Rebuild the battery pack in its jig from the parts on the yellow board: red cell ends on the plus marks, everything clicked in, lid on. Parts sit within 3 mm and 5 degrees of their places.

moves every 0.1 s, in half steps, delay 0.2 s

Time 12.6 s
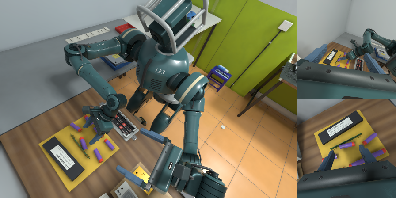C552 R457662316447579468448500585073e434612388 L501603287413517547547498588110e568659292

R469544481499498497500
R475542483499498497500
R485534490501498498500
R495524497
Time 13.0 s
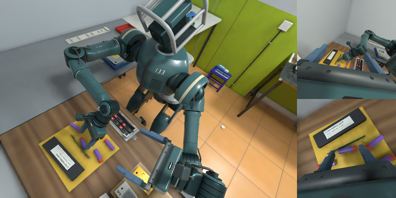C552 R451670312450580468447500585073e433616389 L501603286413517547547498588110e568659292

R500512500
hold
hold
R500500500500500500480
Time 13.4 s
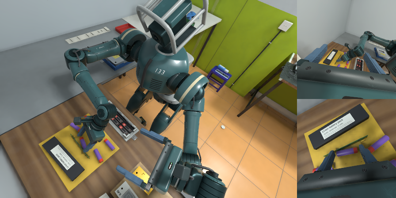C552 R450674312450581468446500584073e433619389 L501603286413517547547498588110e568659292

hold
hold
hold
hold
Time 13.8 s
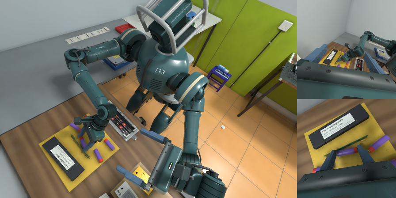C552 R450674312450581468446500584064e433619389 L501603286413517547547498588110e568659292

hold
R500486500
R503470502
R520460521501496498500
R540462544502490497500
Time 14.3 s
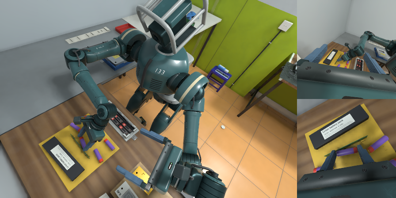C552 R450672312450581468446500584064e433619389 L501603286413517547547498588110e568659292

R556476563503486495500
R566492577505486493500
R573500581506484495500
R573502581506484495500e495494507
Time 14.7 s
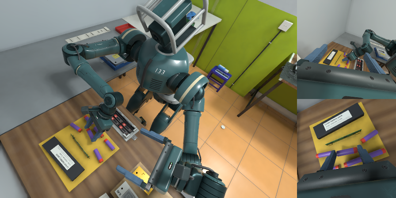C552 R459666322455583466440500580064e430615392 L501603287413517547547498588110e568659292

R569502579506484495500
R566504574506486495500
R551504557505488496500
R533502537504492498500
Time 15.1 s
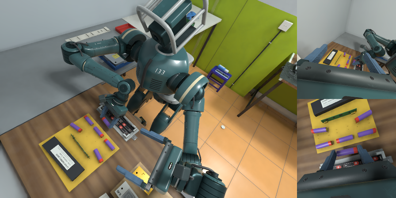C552 R474666338462585464431500572064e429614394 L501603286413517547547498588110e568659292

R515500517502496497500
hold
hold
hold
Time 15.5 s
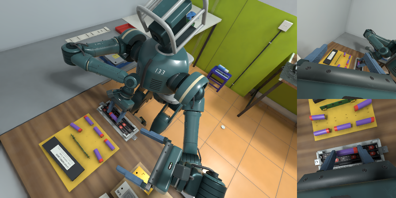C552 R480666345466587464427500569064e430614393 L501603286413517547547498588110e568659292

R503510499
R506520499
R506526499
R503524499
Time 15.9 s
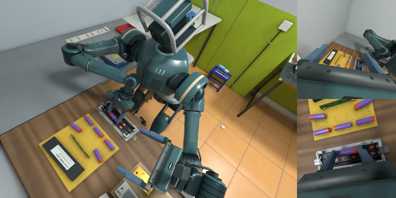C552 R481668345466587464427500569064e429615393 L501603287413517547547498588110e568659292

R500520500
R500518500
R501520503
R501522503
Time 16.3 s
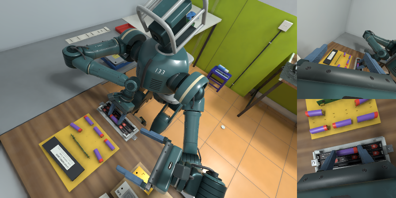C552 R481672345466587463427500569064e430618392 L501603287413517547547499588110e568659292

R501522503
R501524503
hold
hold
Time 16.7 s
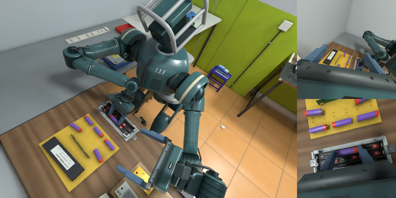C552 R481673345465586462427501569064e430619392 L502603287413517547547499588110e568659292

R499512502
R500502500505500496510
R500500500504500498507
hold
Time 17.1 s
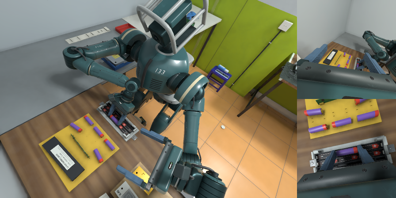C552 R481673345466586463427500569065e430619392 L502603287413517547547498588110e568659292

hold
R500496500
R500486500
R496476495500496500500
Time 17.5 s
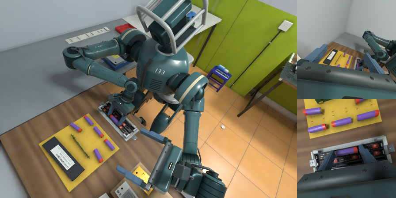C552 R481673345466587464427500569071e430619392 L501603287413517547547498588110e568659292

R479472478499472502500
R459474457497446501460e452478569
R444484440497426501460
R437494433494416501460
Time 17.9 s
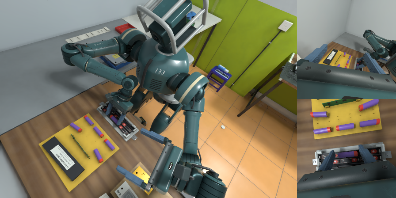C552 R478668342471587460419500558070e428616394 L502603286413517547547498588110e568659292

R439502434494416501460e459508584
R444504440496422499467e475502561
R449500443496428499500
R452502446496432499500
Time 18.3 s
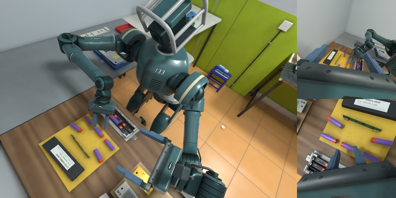C552 R465667328498585447400500504035e418616413 L501603287413517547547498588110e568659292

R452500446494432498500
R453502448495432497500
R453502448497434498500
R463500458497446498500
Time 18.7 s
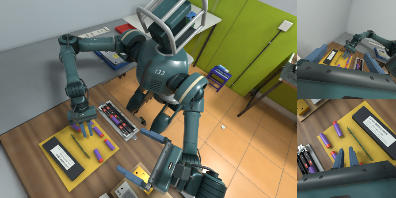C552 R455667317525583451410501456015e417620416 L501603287413517547547498588110e568659291

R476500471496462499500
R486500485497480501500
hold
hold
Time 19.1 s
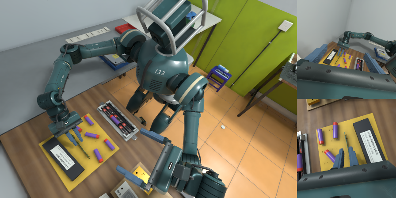C552 R448668309542582460430501429015e421626407 L501603286413517547547498588110e568659291

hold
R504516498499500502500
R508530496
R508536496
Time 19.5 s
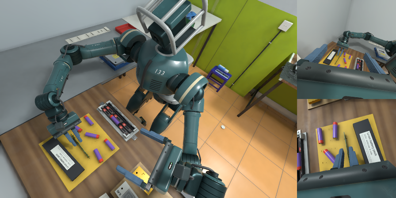C552 R447668309542582461431501428015e421626406 L501603286413517547547498588110e568659291

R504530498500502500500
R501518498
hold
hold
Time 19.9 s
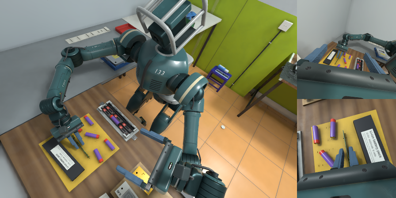C552 R449674308541582460430500428015e422629405 L501603286413517547547498588110e568659291

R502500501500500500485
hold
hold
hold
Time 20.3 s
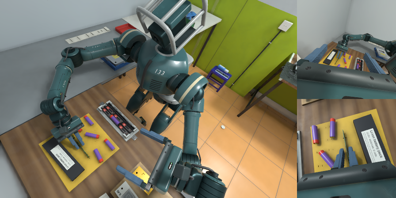C552 R449675308541582460430500428009e422630405 L501603286413517547547498588110e568659291

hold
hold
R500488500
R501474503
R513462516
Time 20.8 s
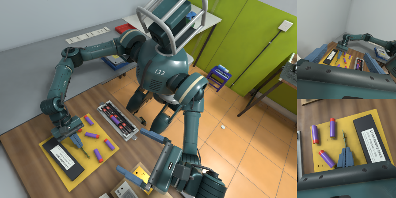C552 R449675308541582460430500428000e422630405 L501603286413517547547498588110e568659291

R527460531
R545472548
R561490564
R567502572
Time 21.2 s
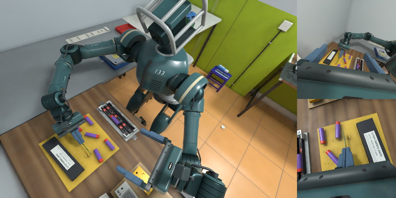C552 R451668311541582460430500428000e420626408 L501603286413517547547498588110e568659291

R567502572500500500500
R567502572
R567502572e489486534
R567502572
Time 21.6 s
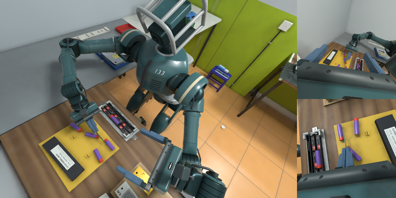C552 R465667325541582460430500428000e416625418 L501603286413517547547498588110e568659291

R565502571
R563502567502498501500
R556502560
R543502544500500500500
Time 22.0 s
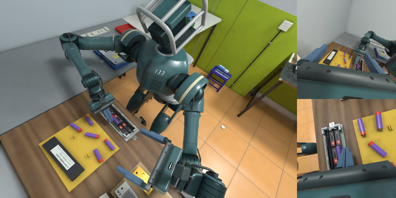C552 R480667341541582460430500428000e414622425 L501603286413517547547498588110e568659291

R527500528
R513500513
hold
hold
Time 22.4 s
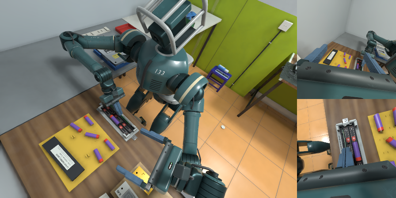C552 R489667350541582460430500428000e414622426 L501603287413517547547498588110e568659291

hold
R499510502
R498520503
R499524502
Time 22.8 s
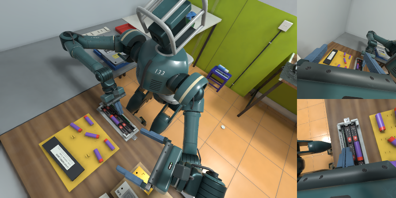C552 R489667351541582460430500428000e414622426 L501603286413517547547498588110e568659291

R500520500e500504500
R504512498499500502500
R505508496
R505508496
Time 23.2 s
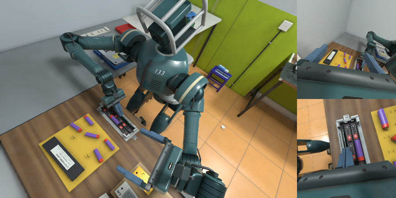C552 R489672351541582460430500428000e414624427 L501603286413517547547498588110e568659291

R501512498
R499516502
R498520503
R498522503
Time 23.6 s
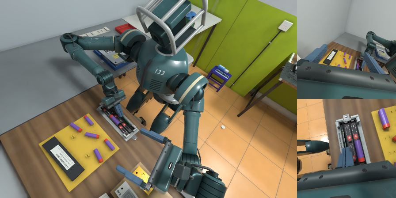C552 R490673351541582459430499428000e414624426 L501603287413517547547499588110e568659291

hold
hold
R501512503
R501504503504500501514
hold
